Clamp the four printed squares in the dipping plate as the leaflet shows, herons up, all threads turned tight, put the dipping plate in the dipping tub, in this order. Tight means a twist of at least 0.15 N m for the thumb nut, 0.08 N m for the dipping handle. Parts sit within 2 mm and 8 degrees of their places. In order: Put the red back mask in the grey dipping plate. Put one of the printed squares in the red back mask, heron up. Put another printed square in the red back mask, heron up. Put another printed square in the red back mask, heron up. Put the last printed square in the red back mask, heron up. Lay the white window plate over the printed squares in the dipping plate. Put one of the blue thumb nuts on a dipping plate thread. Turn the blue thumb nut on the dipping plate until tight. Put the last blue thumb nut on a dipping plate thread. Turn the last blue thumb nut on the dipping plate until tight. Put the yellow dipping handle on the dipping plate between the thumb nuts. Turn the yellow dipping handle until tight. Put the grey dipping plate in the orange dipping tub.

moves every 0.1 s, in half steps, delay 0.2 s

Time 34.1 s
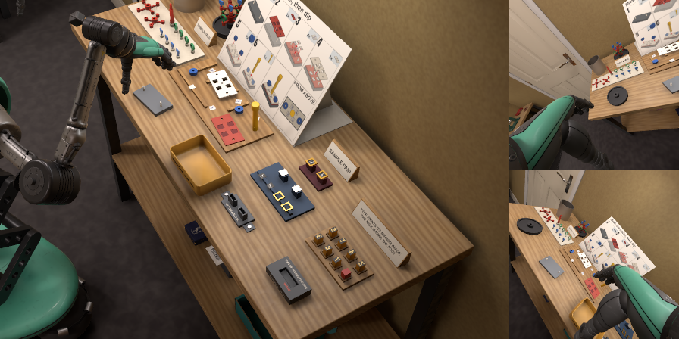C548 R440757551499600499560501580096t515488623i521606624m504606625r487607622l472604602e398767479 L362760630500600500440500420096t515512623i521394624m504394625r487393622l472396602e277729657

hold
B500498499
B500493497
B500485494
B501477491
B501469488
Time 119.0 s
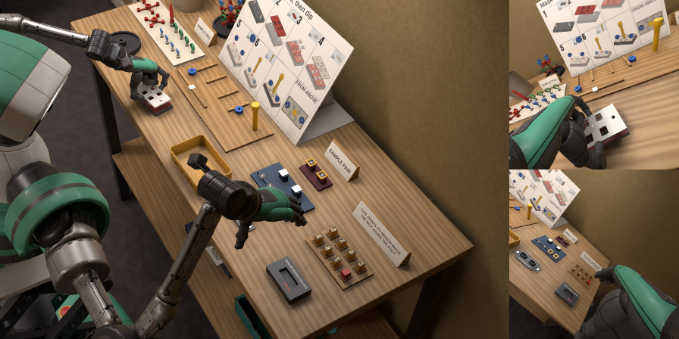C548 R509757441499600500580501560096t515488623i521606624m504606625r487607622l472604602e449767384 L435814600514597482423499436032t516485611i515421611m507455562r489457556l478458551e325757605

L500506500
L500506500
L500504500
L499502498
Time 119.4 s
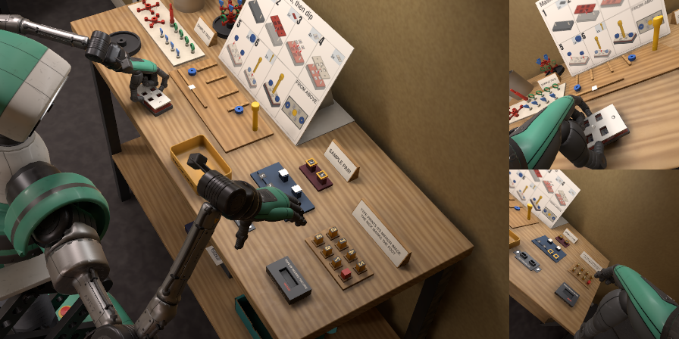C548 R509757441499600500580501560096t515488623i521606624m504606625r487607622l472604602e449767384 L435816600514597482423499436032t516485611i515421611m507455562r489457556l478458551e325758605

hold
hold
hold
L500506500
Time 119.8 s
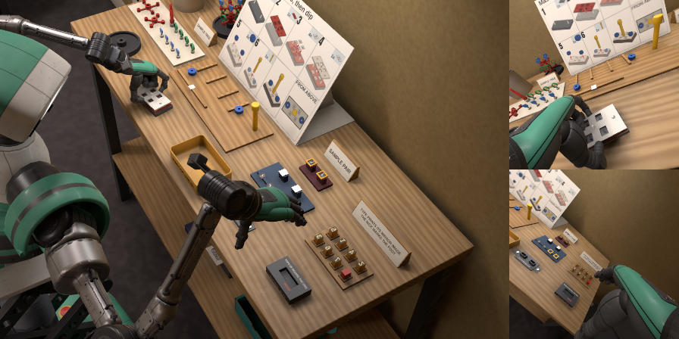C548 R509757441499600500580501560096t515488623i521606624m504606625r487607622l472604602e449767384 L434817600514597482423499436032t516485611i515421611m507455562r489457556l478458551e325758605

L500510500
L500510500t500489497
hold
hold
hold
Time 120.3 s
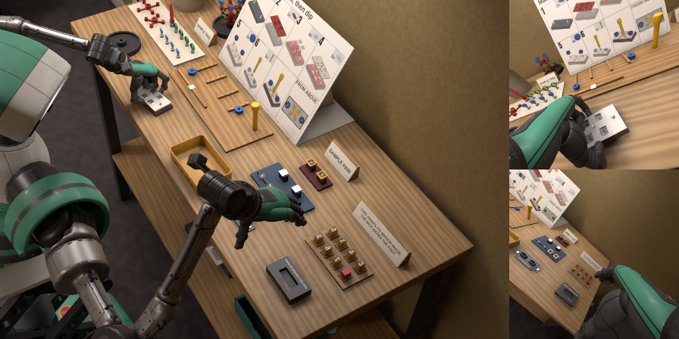C548 R509757441499600500580501560096t515488623i521606624m504606625r487607622l472604602e449767384 L435818600514597482423500436032t516485610i515421611m507455562r489457556l478458551e325758605

L500500500t500494499i501506499
L500496500t500499500i500500501
L500490500t500501502i500499502
L500486500t500501503i500499503
L500480500t499502505i500499504
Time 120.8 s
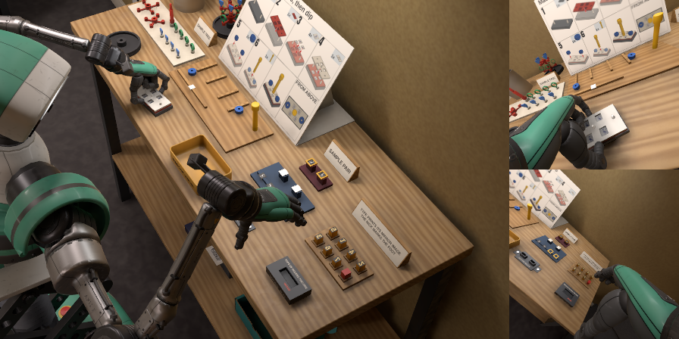C548 R509757441499600500580501560096t515488623i521606624m504606625r487607622l472604602e449767384 L435817600514597482423500436033t516486610i515421611m507455562r489457556l478458551e325758606

L500474500i500499503
L498470501t500502502i500498502m500501503r500501502l500501501
L500470500m500501506r500500504l501503503e500486500
L500478500t500502500i500498500r500501504l501502506
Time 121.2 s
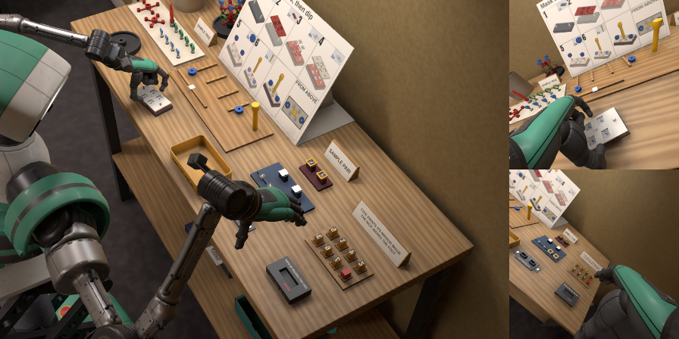C548 R509757441499600500580501560096t515488623i521606624m504606625r487607622l472604602e449767384 L435814600514597482423499436037t515488615i515419616m507455562r489457556l478458551e325758605

L500488500m500500506l501502505
L498496501m500500505r501503504l500500502
Lm500501505l500500502
L500498500r500502503
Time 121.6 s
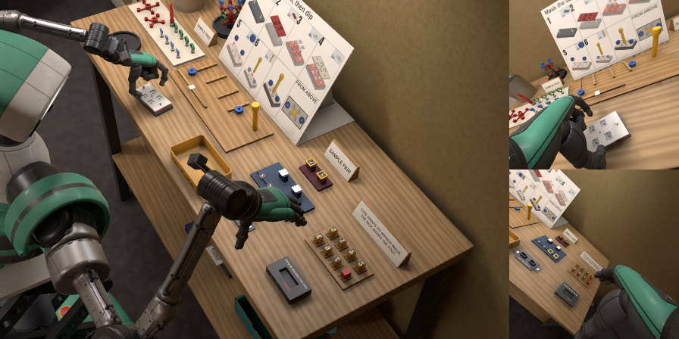C548 R509757441499600500580501560096t515488623i521606624m504606625r487607622l472604602e449767384 L435809600514597482423499436039t515490616i515416616m507456569r490458561l479461556e324756605

Lr500500502
Ll500500502
Lr500499501
Li500499500r500499501
Lt500502502i501496503m499500504l501500500
Lt501508506i503490507m499495523
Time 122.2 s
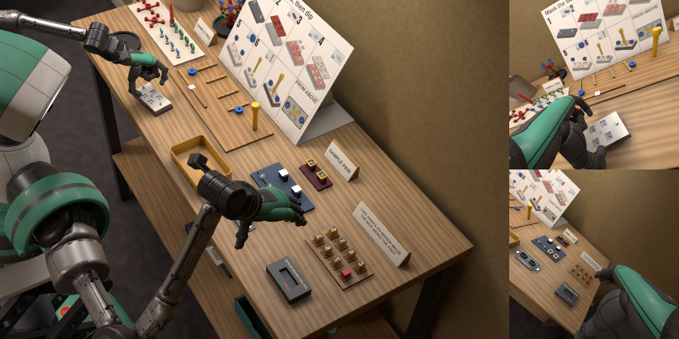C548 R509757441499600500580501560096t515488623i521606624m504606625r487607622l472604602e449767384 L435809600514597482423499436039t515491615i515416616m507457574r490460565l478461559e324756605

Lt500515508i504487508m498471544
Lt500517505i505487505m499448543
Lt500511502i506493502m501446525
Lt500506499i504495499m503466505
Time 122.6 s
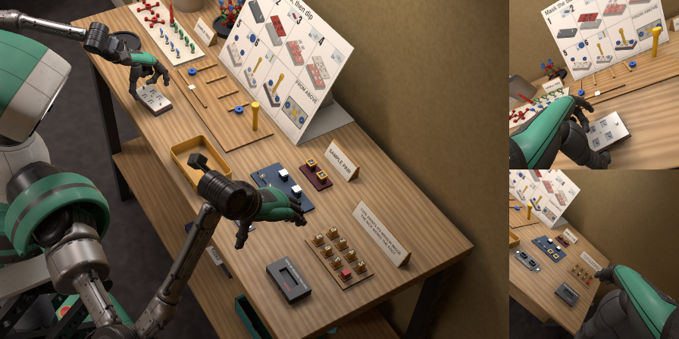C548 R509757441499600500580501560096t515488623i521606624m504606625r487607622l472604602e449767384 L435809600514597482423499436067t515503623i518402625m504441612r490460566l479461559e324756605

Lm502485499
Li501497499
L500498500t500498501i501501500m500503500
L504484503503506501500t500492501i501507500m500510500
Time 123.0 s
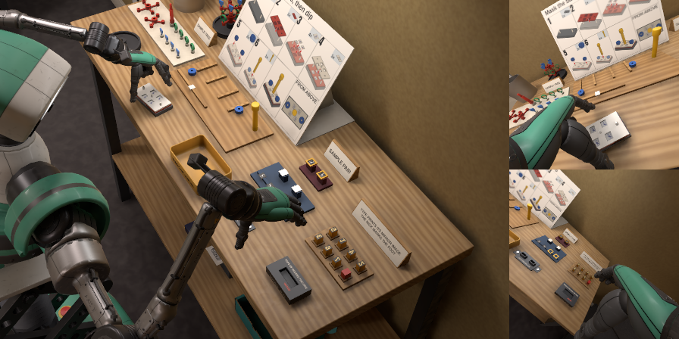C548 R509757441499600500580501560096t515488623i521606624m504606625r487607622l472604602e449767384 L435809600514597482423499436096t515512623i523398626m506395625r490460566l479461559e324756605

L510472511503514501500t500487501i500510500m500512500
L522478523505534502500t500486500i500508499m500512500
L532490536506550504500t499488500i500508499m500512500
L541498545509562505500t499487500i500511500m500512500
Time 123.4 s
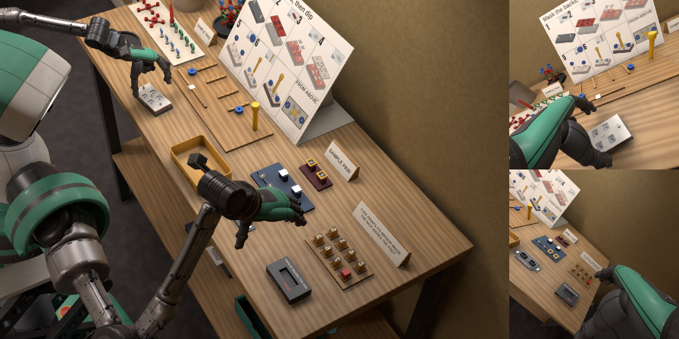C548 R509757441499600500580501560096t515488623i521606624m504606625r487607622l472604602e449767384 L436806601512598483419500441080t516501624i524407626m507406625r490460566l479461559e325755605

L543498548510566502500t500485500i500512500m500512500
L543498548510570502500t500488500i500512500m500512500
L542498547510570502500t500499500i500504500m500503500
L544498546511568499500t500496500i500503500m500502500r500500499e580506504
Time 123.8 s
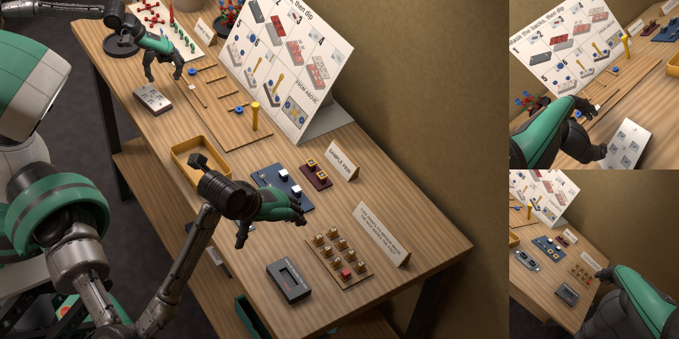C548 R509757441499600500580501560096t515488623i521606624m504606625r487607622l472604602e449767384 L444805611503599486402500481048t515484624i524420626m506421625r490460566l479461559e333754607

L542498547511568495500t500501500i500503500m500502500r499500500e584510500
L539498546511568495500t500496500i500505500m500505500e595512495
L536498543509568496500t500496500i500502500m500502500
L531500536509560496500t501487498i499505499m500505499r500500498l500500498
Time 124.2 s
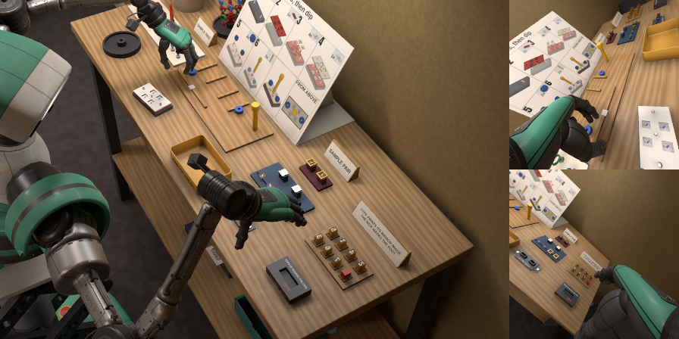C548 R509757441499600500580501560096t515488623i521606624m504606625r487607622l472604602e449767384 L452804620498600493404500529040t515481624i524426625m506426625r490460566l479461559e350755608

L524504528507550497500t500499500i500501500m500501500r501500500l500500501
L517510521505530497500r500500501l500500501
L512518516
L505512511t500502500
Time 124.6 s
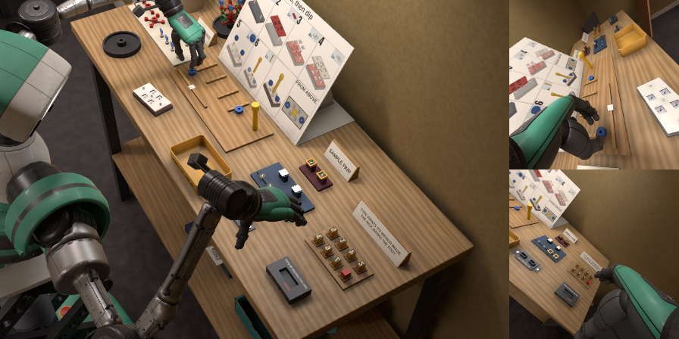C548 R509757441499600500580501560096t515488623i521606624m504606625r487607622l472604602e449767384 L459804627499600499423500564030t515475624i523429625m506430625r490460565l479461559e370759604

hold
hold
hold
hold
L506514499
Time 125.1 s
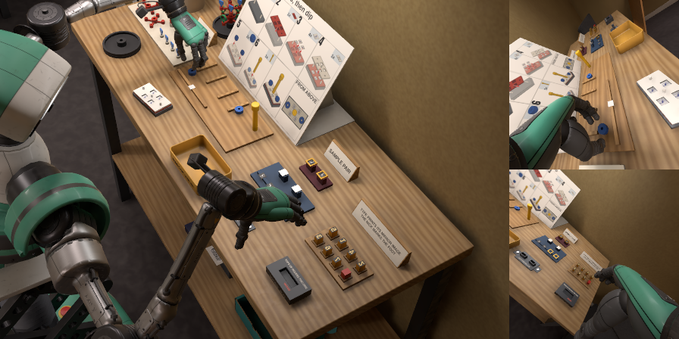C548 R509757441499600500580501560096t515488623i521606624m504606625r487607622l472604602e449767384 L460807629500600500424500565034t515478624i524429625m506429625r490460566l478461560e375760602

L512526497
L512532497
L505526497
L500524500
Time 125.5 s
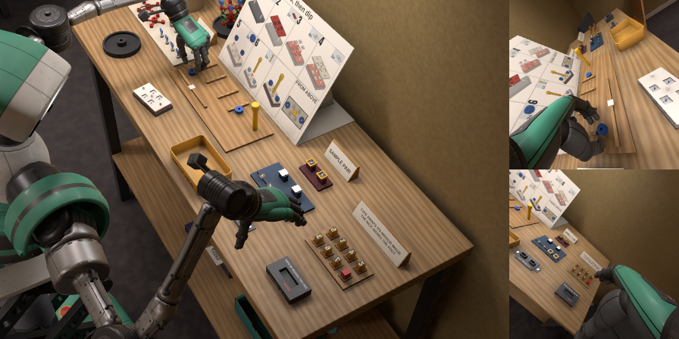C548 R509757441499600500580501560096t515488623i521606624m504606625r487607622l472604602e449767384 L461810629500600500424500565034t515478624i524429625m506429625r490460566l478461560e376762601

L500520500499502498500
L500512500
hold
hold
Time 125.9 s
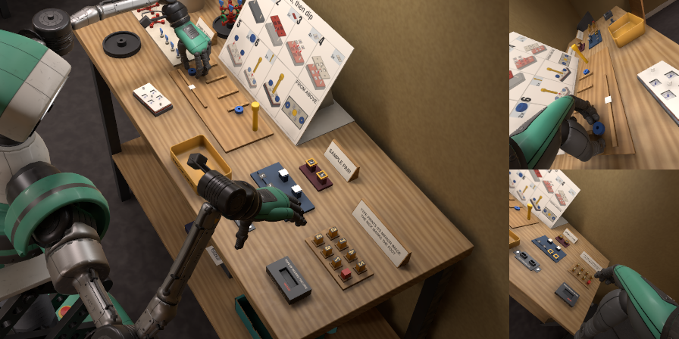C548 R509757441499600500580501560096t515488623i521606624m504606625r487607622l472604602e449767384 L462814629501600500425501566034t515478624i524429625m506430625r490460566l478461560e377764601

L497500499t500497500i500502500m500502500
L495494498t500495500i500504500m500504500
Lm500504500
Lt500496500i500505500m500504500
Lt500496500i500504500m500504500
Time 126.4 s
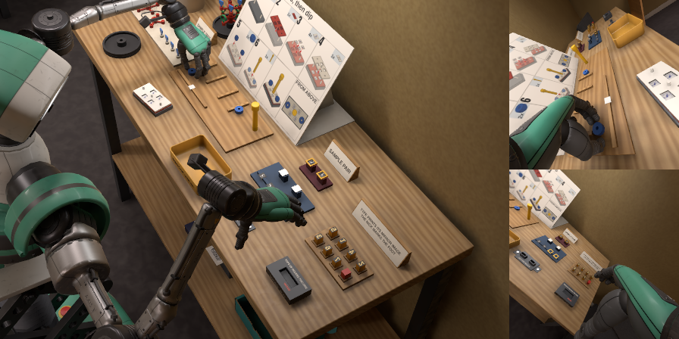C548 R509757441499600500580501560096t515488623i521606624m504606625r487607622l472604602e449767384 L461814628500600500425500566029t515476624i523431625m506431625r490460566l478461560e377764601

L500498500i500505500m500504500
Lt500496500i500505500m500504500
Lt500501500i500499500m500504500
Li500499500m500504500
